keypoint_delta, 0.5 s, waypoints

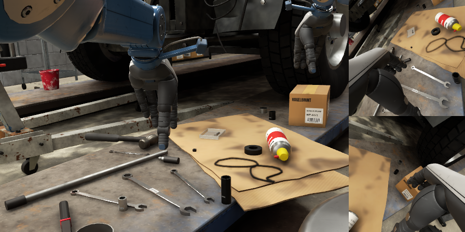R 458 143 1220, 0 100 0, 8 0 100, 136, tips 21 -15 175, 30 148 177, 6 149 178, -18 150 173, -40 147 146. L -30 233 792, 0 100 0, -8 0 -100, 136, tips 21 15 175, 30 -148 177, 6 -149 178, -18 -150 173, -40 -147 146. Camera 426, -1 24 97, 100 5 0

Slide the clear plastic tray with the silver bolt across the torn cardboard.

R499500500 L500500500502499534497499465i492500499m502585446r502587459l508577494
